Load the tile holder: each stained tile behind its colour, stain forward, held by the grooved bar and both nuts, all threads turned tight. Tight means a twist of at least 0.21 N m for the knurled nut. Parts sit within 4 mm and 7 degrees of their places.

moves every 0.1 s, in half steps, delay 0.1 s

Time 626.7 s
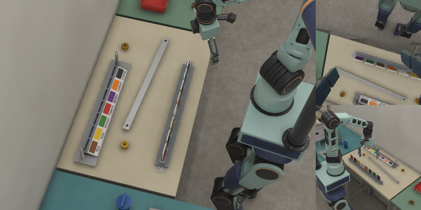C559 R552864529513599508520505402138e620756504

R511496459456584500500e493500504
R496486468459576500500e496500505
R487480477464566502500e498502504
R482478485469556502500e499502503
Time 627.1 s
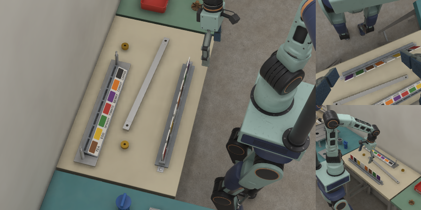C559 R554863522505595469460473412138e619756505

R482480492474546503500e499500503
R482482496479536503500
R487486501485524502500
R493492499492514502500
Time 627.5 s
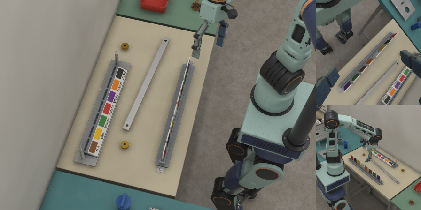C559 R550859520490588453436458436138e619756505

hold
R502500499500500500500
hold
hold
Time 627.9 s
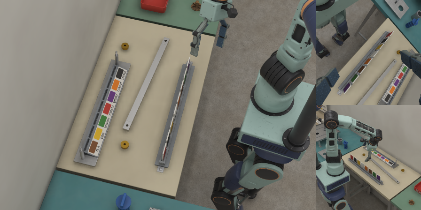C559 R550858520488586451433456439138e619756506

R490512483500508496460
R481526462498516492460
R470540443498522488460
R465548435496526484460e439492461
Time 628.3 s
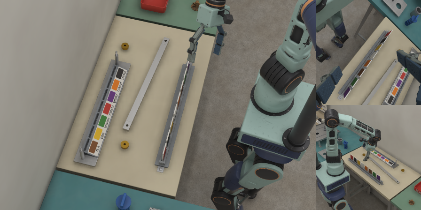C559 R547862515488586451427459445120e616755504

R465546435496526484460e416492437
R468542440498524488460e407496417
R467540443498524488460e413504420
R466548436497528486471e420514433
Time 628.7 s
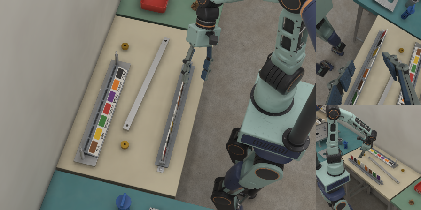C559 R540872501488587451414466461063e599754491

R463552431496530484500
R462552425496530484500
R460552426496530484500
R460552426496532484500
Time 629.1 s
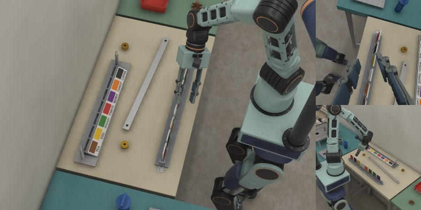C559 R531883486488587451404477482041e582758476

R460552426496532484500e449532442
R462550425496530484500e453536442
R461550428497530486500e459536445
R461550428497530486500e463538447
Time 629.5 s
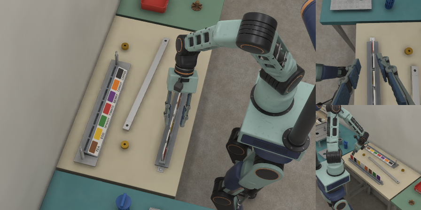C559 R523894470489587452401490505041e570765463

R467544434495528487500e469536453
R472534447497522490500
R481520467497514495500
hold
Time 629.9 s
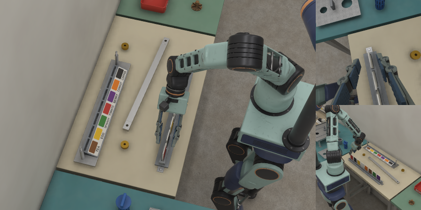C559 R516903457488587452403499523041e563773453

R498500497
hold
hold
R501520497500500500482
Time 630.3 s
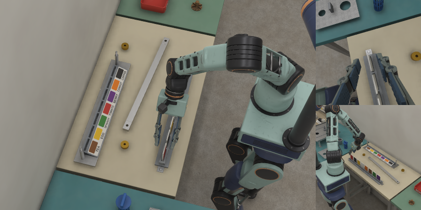C559 R516904456487586451403500525041e562774452

R500540496500498500500
R500544496
R500536496
R502528499
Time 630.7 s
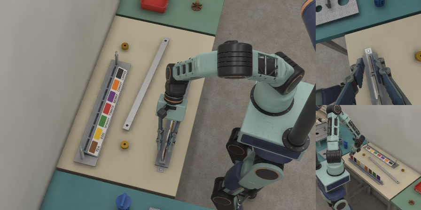C559 R516911455488586451403500524023e557778451

R500524500e482522489
hold
R500504500
hold
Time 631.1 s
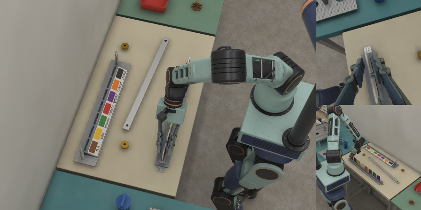C559 R516915455488586451403500524023e553783449

R501500502500500500477
R500500500
hold
hold
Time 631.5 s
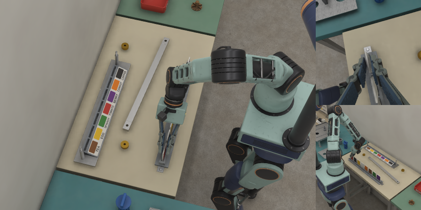C559 R516915455488586451403500524007e553782449

hold
hold
hold
hold
R500480500
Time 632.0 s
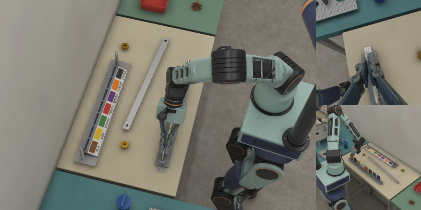C559 R516915455488586451403500524003e553782449

R500456500
R500434500
R498420501e564446523
R483418514e553456525
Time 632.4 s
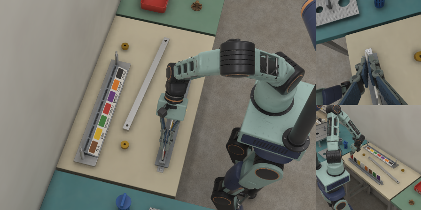C559 R516907455487586451403499524003e560775452

R462426531e526474526
R440456548e480504518
R426484560e441530510
R419502564e425542513
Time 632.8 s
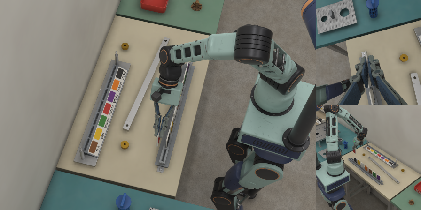C559 R509892461488586451403499524003e566770457

R419506564e426546519
R420506566e431546525
R420506566e434546530
R420506566e437548536
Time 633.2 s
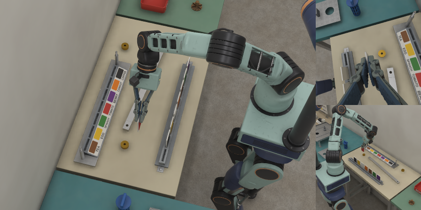C559 R491892476489586451403500523003e550780461

R420506566499502503500e442548540
R420506566e445550545
R420506566e450552549
R422504565e455554555
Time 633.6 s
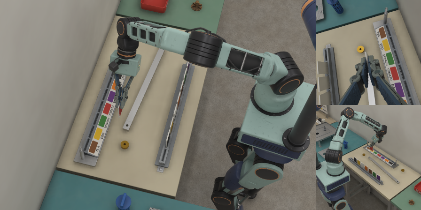C559 R474894490488586451403500524003e536791470

R426504560e461552557
R440504548e471542546
R459502533
R479500516501502502500
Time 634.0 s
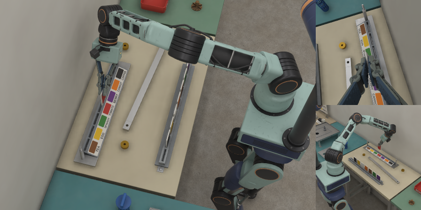C559 R459895503488586451403500524003e527803482

hold
hold
hold
R500520500
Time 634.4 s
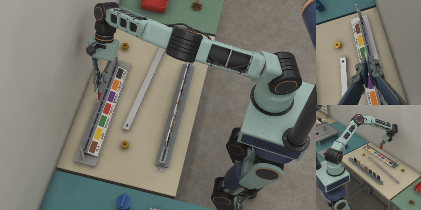C559 R456895505487586451403500525003e526804484

R499542498
R499558498
R500558500
R502546499
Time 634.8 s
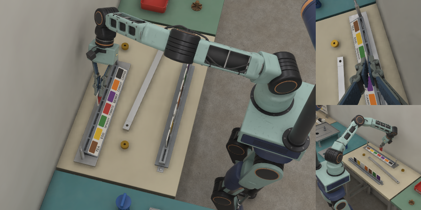C559 R456903505488586451403500524003e525808484

R499530498e494518497
R499522498e494518497
R500522500
R501524502
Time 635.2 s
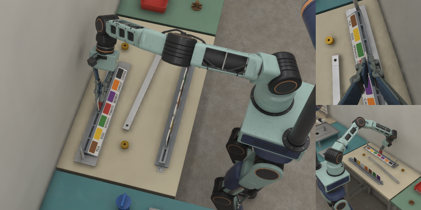C559 R456910504488586451403500524003e523812485

R500522500
R500514500
hold
hold
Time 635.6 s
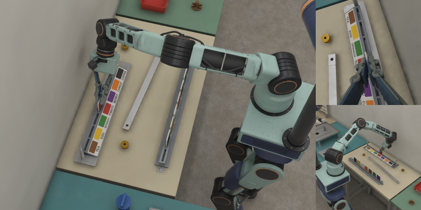C559 R456915505487586451403500524003e522815485

hold
R499500498500500500522
hold
hold
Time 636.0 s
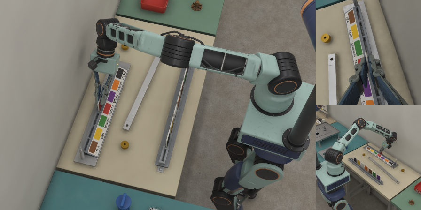C559 R456915505487586451403500525011e522815485

hold
hold
hold
hold
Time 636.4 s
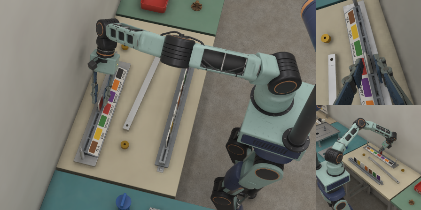C559 R456915504487586451403500525028e522815485

R500472500500500500513
R505444497
R524426486e524446473
R550430474
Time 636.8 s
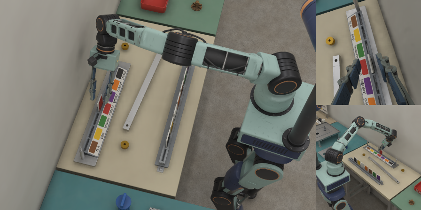C559 R457907504487586451403499525041e524811484

R573456459
R589488450e543438446
R596506446e543448446
R597510445501498497500e546450451
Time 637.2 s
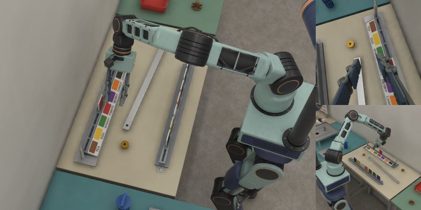C559 R474900495486586451403499525041e532796474

R598510446e548452459
R597508447e548456463
R597508447e552456466
R596508446e553458472
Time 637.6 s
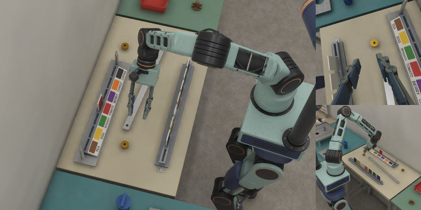C559 R495902483487586452403499525041e543785464

R596510446e553460477
R591508450502498499500e553464479
R574506460
R550504471501500497500
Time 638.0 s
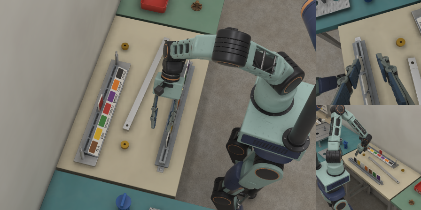C559 R515903472487587452403498524041e555776459

R526504485
hold
R500500500
hold
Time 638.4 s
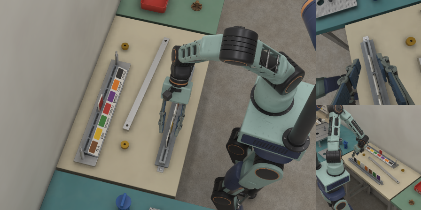C559 R519904469487587452403499525041e559773458

R500504500500498500482
R500520500
R497538499
R497542499
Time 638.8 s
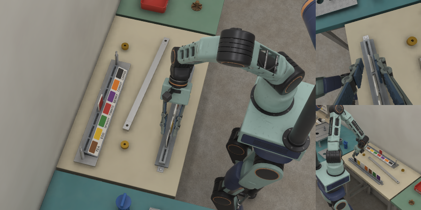C559 R519907469488587452403499524023e557775458

R498536501
R500528500
R500524500e479524491
R500514500
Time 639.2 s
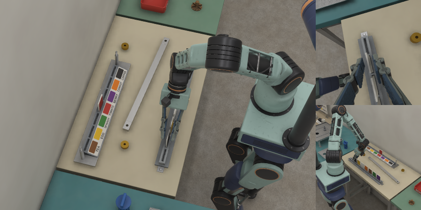C559 R519914469488587452403500524023e550781457

hold
R500500500
R500500500500500500477
hold
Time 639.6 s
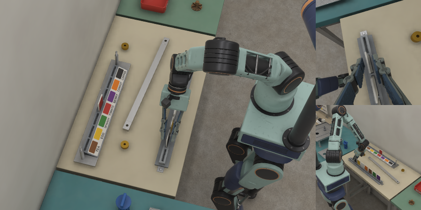C559 R519916469488587452403499524023e549783456

hold
hold
hold
hold
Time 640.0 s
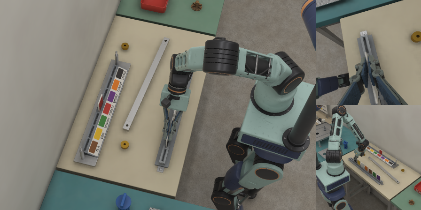C559 R519916469488587452403499523003e549783456

hold
hold
R500478500
R500454500
R501430502
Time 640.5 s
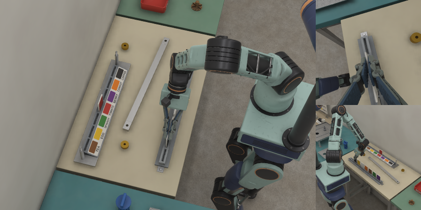C559 R519912469488587452403500524003e550781457

R498418504e571444515
R485418522e555456519
R467428544e523476524
R451458567e475506525
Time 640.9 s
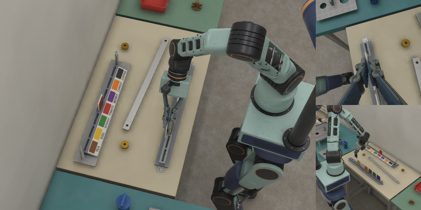C559 R517895472487587453403499524003e563770460

R441488582e439532526
R437504587e426544531
R439504587e428546536
R439504587
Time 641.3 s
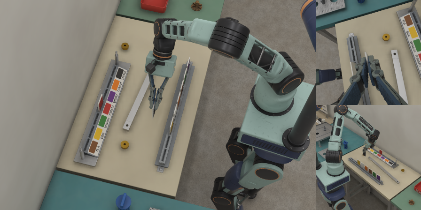C559 R505892490489587452403500523003e554775466

R439506587
R439506587
R439504587e448550555
R439504587501502502500e452552557
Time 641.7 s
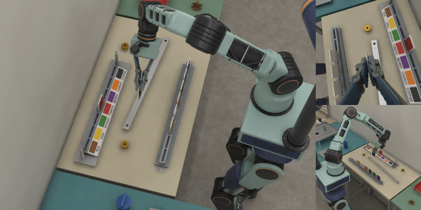C559 R492893509489587452403500523003e540785477

R438506586e460552564
R437506587e466554570
R439504587e471556574
R439504587e475558578
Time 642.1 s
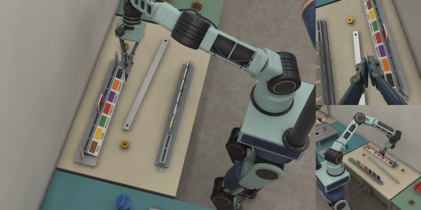C559 R478894528489587452403501523003e531797491

R442504584e481560580
R454504565
R467504544
R482500522
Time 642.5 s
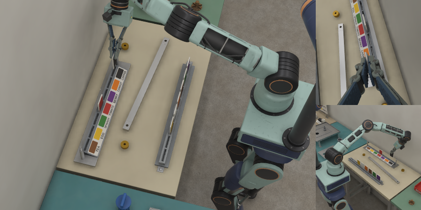C559 R468895544489587452403501523003e526810508

hold
hold
hold
R500522500
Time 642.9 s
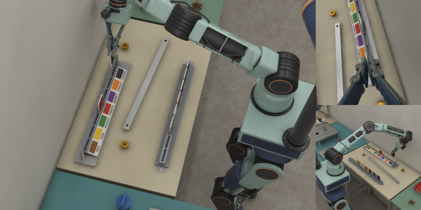C559 R466895545488587452403499524003e526812511

R500542500
R500556500
R500558500
R500548500
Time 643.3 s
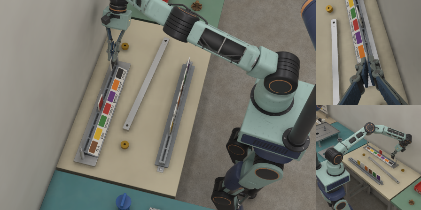C559 R466904545488587452403500524003e525815512

R500530500
R501522502e495516496
R501520502
R500522500
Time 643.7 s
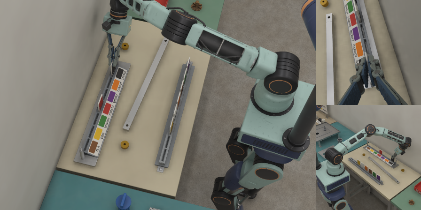C559 R466911545488587452403500524003e524820512

R499522498
R499516498
R500506500
hold
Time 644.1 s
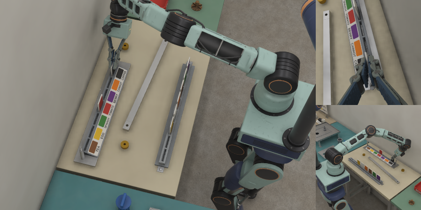C559 R466915545488587452403500524003e524822513

hold
hold
R500500500500500500522
hold
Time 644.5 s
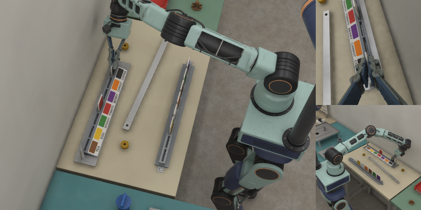C559 R466915545488587452403500524003e524822513

hold
hold
hold
hold
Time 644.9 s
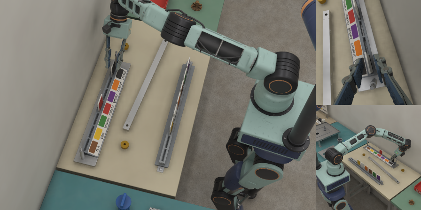C559 R466915545488587452403500524028e524822513

hold
hold
hold
R500472500500500500513
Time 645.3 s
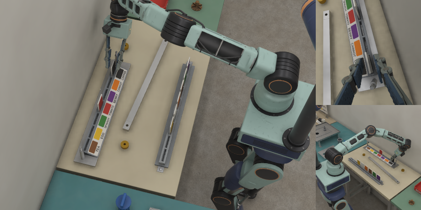C559 R466915545488587452403500524028e524822513

R502442496
R519424480
R538430458e512428445
R556456436e514428428
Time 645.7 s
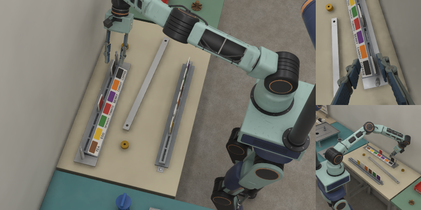C559 R469903542487587452403499524041e525814510

R568488425e517436424
R574504419e520442426
R576508415e525446431
R574508416e531450437
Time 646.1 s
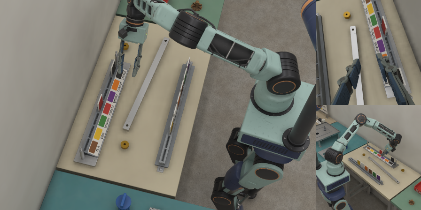C559 R484900526487587452403499524041e529799493

R574506419499500498500e534454442
R575506418e536456445
R575508418499498498500e538460449
R575508418e541462454
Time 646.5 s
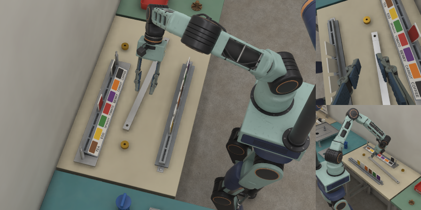C559 R500901508486587452403499525041e537788480

R574506419e544462456
R572506420e547462462
R568506422e547468466
R557506438
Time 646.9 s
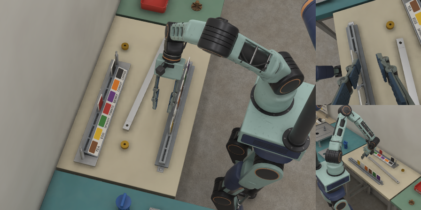C559 R515903490487587452403499524041e547779470

R540504457
R520502479497500499500
R506500494
hold
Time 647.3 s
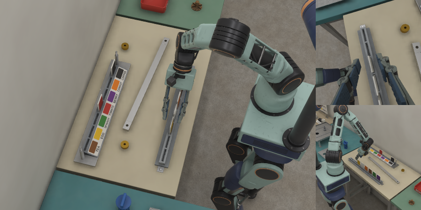C559 R523904482487586451403499525041e554774466

hold
R498522501500498500482
R498542501
R498544501
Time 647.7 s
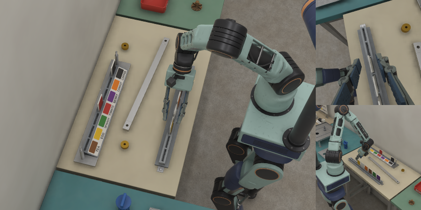C559 R523907482487586451403499524034e552776467

R498534501
R500530500e474528494
R500524500
R500514500
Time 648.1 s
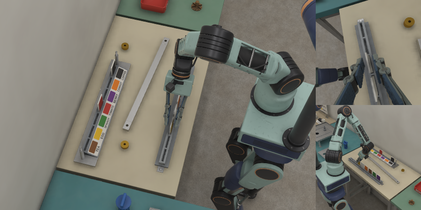C559 R522914483488586451403499524023e545782467

hold
hold
R500500500500502500477
hold
